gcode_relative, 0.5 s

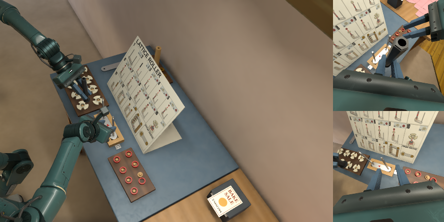R 527 -178 197, 61 35 -71, 50 -87 0, 39. L 505 -30 224, 36 -61 -71, -87 -50 0, 15. Base. Camera 310 -730 1131, 39 45 -81, 85 -50 13

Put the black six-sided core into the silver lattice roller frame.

T1 G91 G1 X42.9 Y-43.9 Z-89.3
T2 G91 G1 X1.3 Y-2.1 Z-7.3 A0.1 B0.0 C-0.5 S0.0
M100 (base) -0.3 0.1 0.0
